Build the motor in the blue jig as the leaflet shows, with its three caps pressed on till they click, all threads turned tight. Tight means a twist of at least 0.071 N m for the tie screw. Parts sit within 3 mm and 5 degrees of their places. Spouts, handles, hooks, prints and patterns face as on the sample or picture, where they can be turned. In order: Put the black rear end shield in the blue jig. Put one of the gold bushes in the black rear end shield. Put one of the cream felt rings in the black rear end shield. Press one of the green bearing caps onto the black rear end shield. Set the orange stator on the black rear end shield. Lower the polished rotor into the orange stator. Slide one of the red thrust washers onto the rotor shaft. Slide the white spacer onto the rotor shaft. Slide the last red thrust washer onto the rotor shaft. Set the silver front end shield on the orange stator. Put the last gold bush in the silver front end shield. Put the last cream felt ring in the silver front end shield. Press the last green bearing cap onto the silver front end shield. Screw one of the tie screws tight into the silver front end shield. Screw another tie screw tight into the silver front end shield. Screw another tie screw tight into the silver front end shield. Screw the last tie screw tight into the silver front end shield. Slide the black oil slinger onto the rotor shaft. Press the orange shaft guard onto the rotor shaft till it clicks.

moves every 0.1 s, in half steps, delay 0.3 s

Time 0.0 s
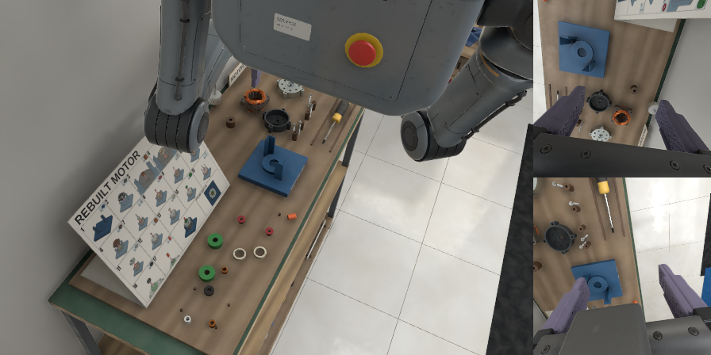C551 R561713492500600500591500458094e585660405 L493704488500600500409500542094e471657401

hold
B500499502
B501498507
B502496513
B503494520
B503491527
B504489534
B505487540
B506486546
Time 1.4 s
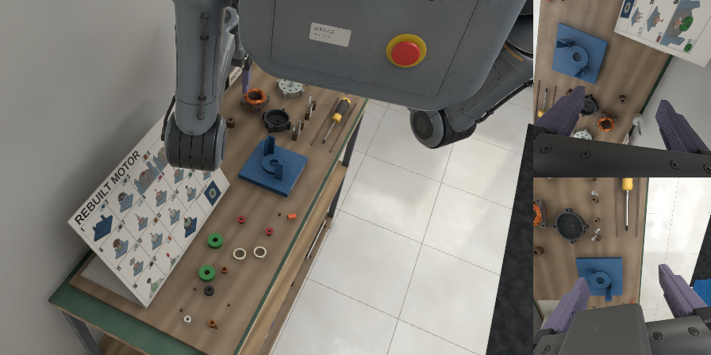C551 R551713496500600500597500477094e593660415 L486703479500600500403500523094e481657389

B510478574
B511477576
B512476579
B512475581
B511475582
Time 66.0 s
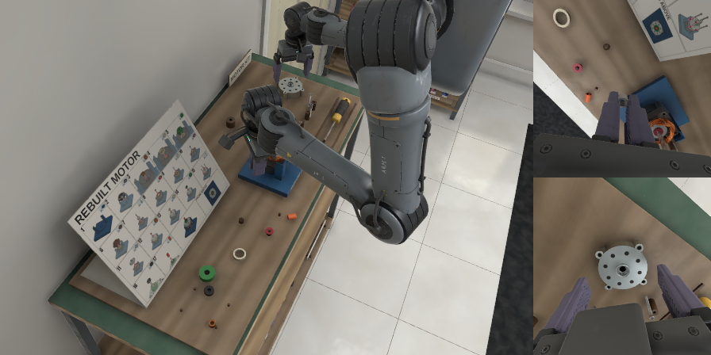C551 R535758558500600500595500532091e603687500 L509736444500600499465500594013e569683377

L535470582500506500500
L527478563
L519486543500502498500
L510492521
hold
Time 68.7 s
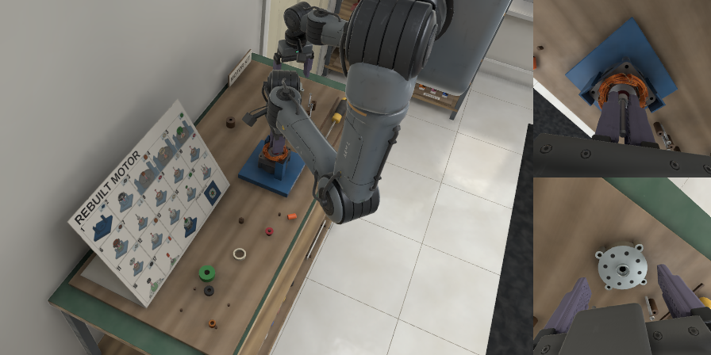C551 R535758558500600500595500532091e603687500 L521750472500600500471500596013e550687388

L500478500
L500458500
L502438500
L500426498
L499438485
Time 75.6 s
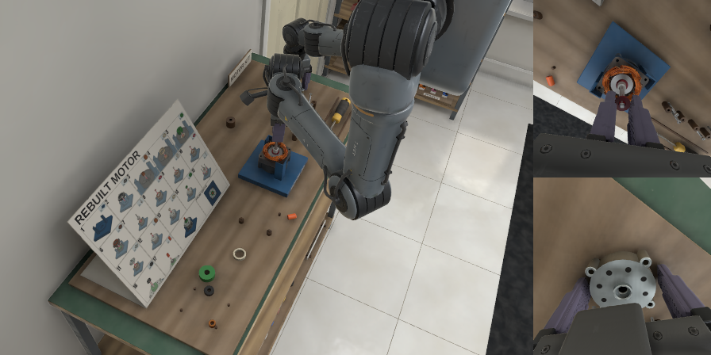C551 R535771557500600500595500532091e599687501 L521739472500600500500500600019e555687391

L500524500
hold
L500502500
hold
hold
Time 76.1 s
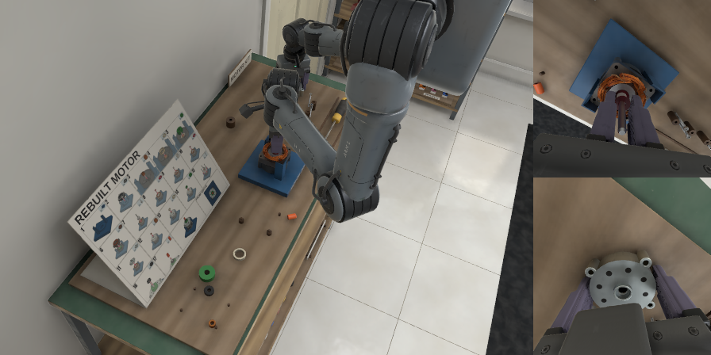C551 R535771557500600500595500532076e599687501 L521749472500600500500500600019e550687389

hold
hold
L500500500500500500510
L500500500500500500505
hold
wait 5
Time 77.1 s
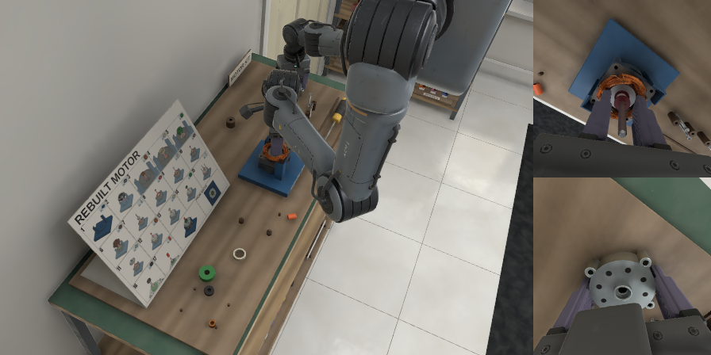C551 R535771557500600500595500532076e599687501 L521750472500600500500500600029e550687389

R500490498 L500488500
R499472494500498500500 L500468500
R496450483500494500500 L500446500
R493432466500488500500 L500430500
R493430447500484500500 L498432491
R491438432500478500500 L495448478e530498496
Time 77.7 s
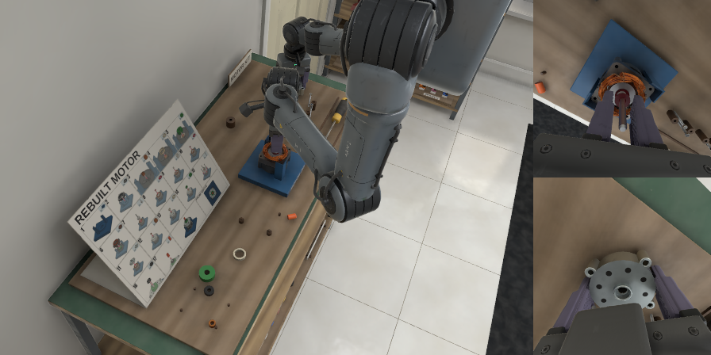C551 R535770557500600500595500532076e601687500 L521748472500600500500500600024e551687389

R487448419498474500500 L487472456500500500504
R484456408498470500500 L476492431
R483462402500468500500 L472510414
R483464400500468500500 L470526405
R485464402498468500500 L468536403
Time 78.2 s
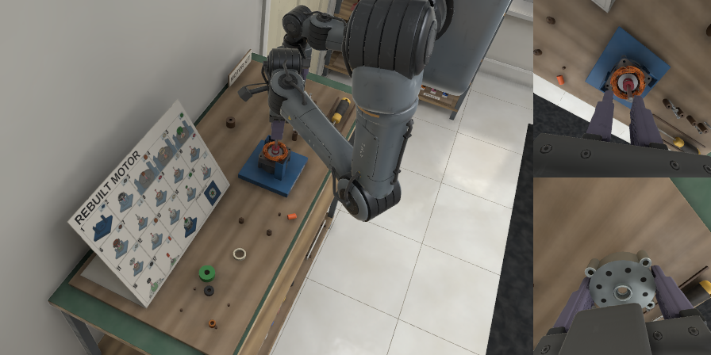C551 R532751542500600500587500549076e611687497 L520732467500600501500499600024e561686389

R483462402498468500500 L468540405
R483462402500468500500 L468540405
R483462404500468500500 L468540405
R483464404498468500500e481504504 L468540405
R482466406498470500500e474504496 L468540405
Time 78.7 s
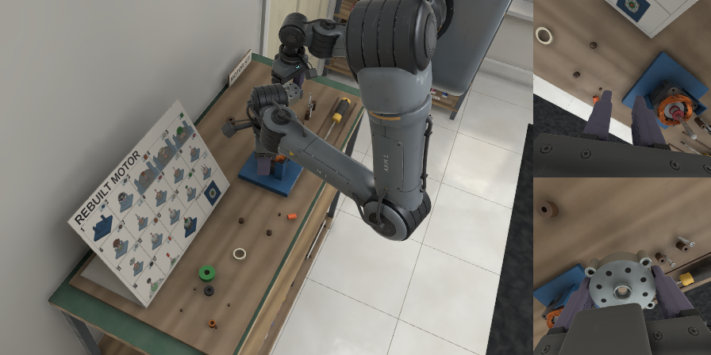C551 R528741514500600500568500573076e618686501 L511738442500600501500499600028e572683377

R483472418500474500500 L468540405
R489482440500480500500 L468540405
R493492466498488500500 L468540407
R497496485 L468538405
L470534403
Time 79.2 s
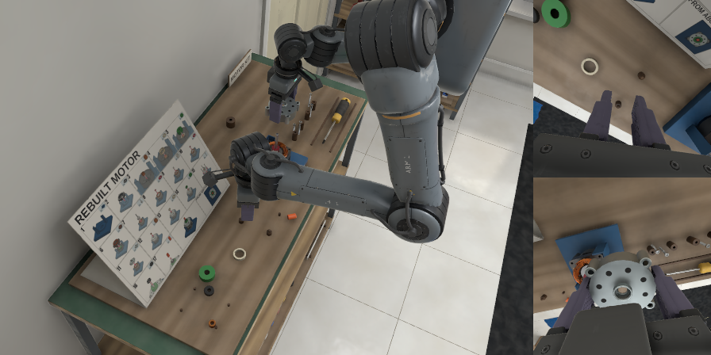C551 R524732489500600501545499589076e613686504 L503750415500600501500499600028e579680376

L471528401e481508504
L472520397e474510506
L472514397e467510501
L472510397e463508490
L473508400e459506481
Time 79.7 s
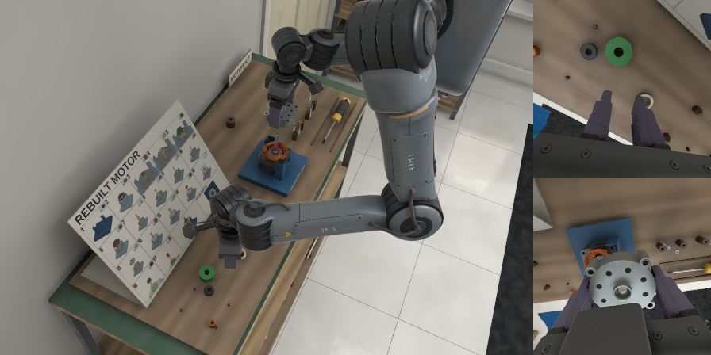C551 R523731484500600500540500592076e611687503 L494760389500600501500499600028e576682378

L478506413e464504476
L483504437e472502477
L492504463e485502484
hold
L500500498
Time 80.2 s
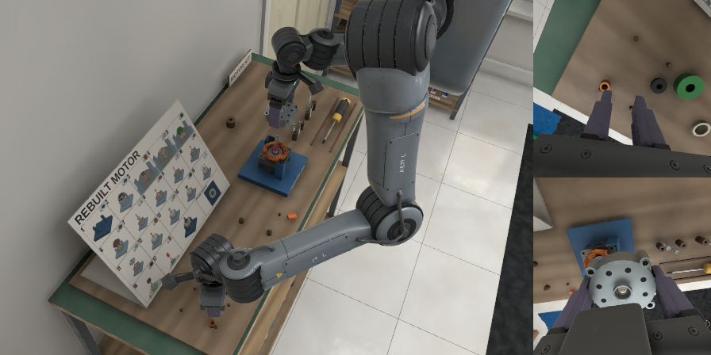C551 R523731484500600500540500592076e611686503 L487763362500600501500499600028e566684375

hold
hold
R497504485 L500520500
R495506468 L502538502
R492510455 L502536498
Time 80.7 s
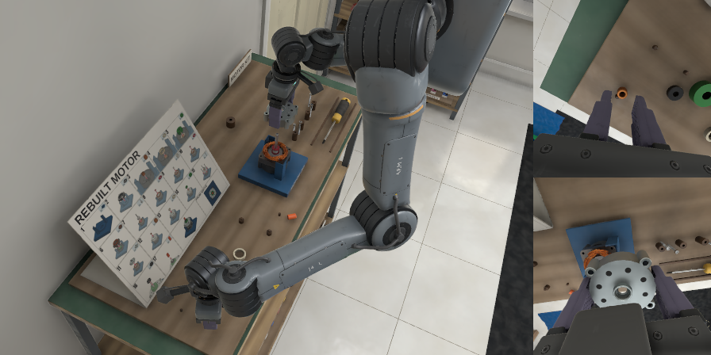C551 R523731484500600500540500592076e611687503 L486763357500600500500500600028e564684373

R492512451 L502524498500500500481
R492516461 L500512500
R495520476
R498526489
R498530498
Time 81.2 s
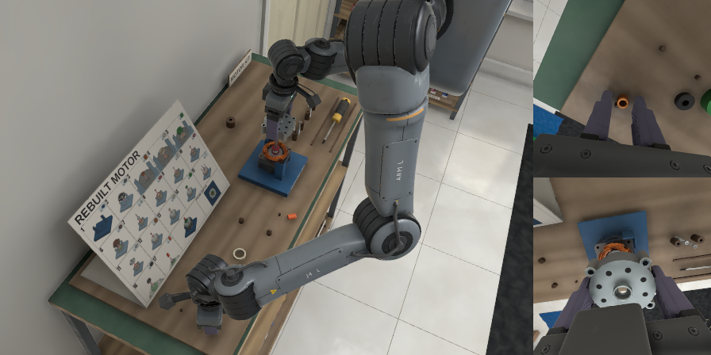C551 R521733474500600500540500592076e607687503 L487770357500600500500500600028e564683368

R500530500
R502526502
R502526500 L502500502500500500494
R500530500 L500500502500500500504
R500532500 L500500500
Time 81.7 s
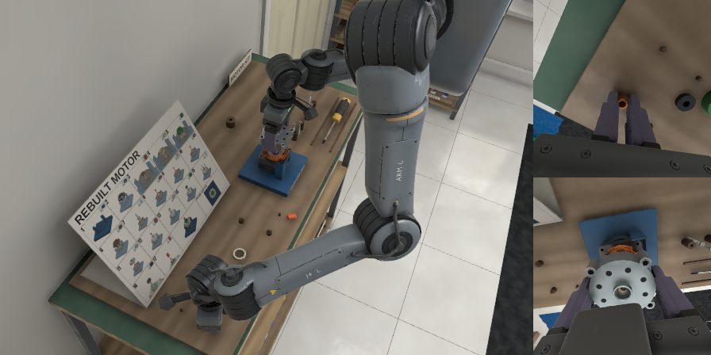C551 R521741472500600500540500592076e606687503 L486771357500600500501500600014e564682367

R500530500
R500522500
R500514500
R500510500
R500510500
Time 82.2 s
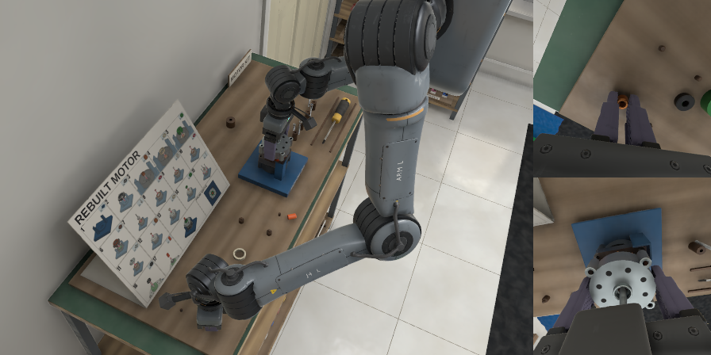C551 R521749472500600500540500592076e606687503 L487771357500600500501500600014e564682367

R500512500
R500514500
R500516500
R500514500
R500516500
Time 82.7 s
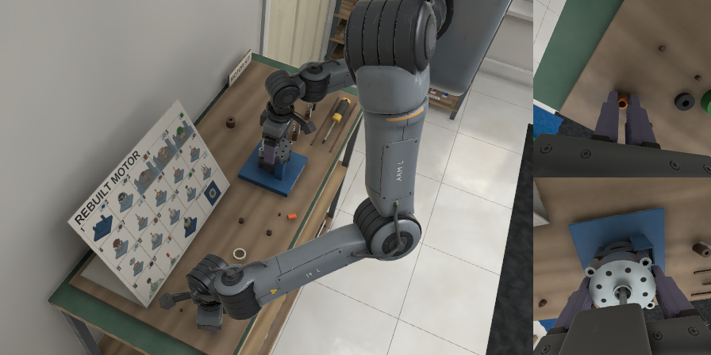C551 R521753472500600500540500591076e606687503 L487771357500600500501500600014e564682367

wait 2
R500508500
R500502500500500500510 L500498500
R500500500 L501484504
R500496500 L504468511
R500480500 L508466530e516504536
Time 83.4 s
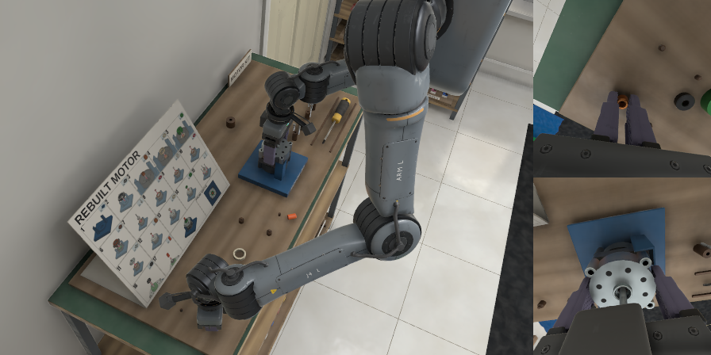C551 R521753472500600500540500591076e605687503 L487771357500600500501500600014e564682367

R500460500 L515470551e525504545
R502436502 L523472573e534500542
R502420502 L528472584e541496538
R503426505500496500500 L531472591e544492532
R505444513500492500460 L530472593500498500500e542490524
